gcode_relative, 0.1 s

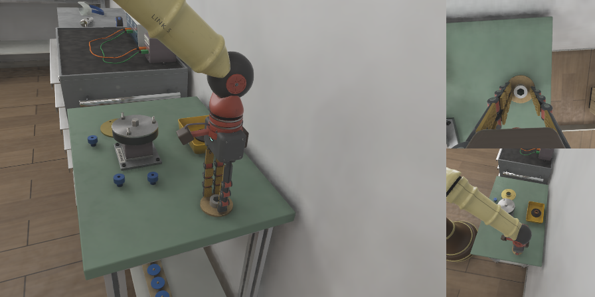R 804 26 30, 0 0 -100, 19 -98 0, 43. Camera 662 -508 507, 22 81 -54, 97 -21 9

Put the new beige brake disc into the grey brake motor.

G91 G1 X0.5 Y0.3 Z-0.7 A0.0 B0.0 C0.0 S2.9
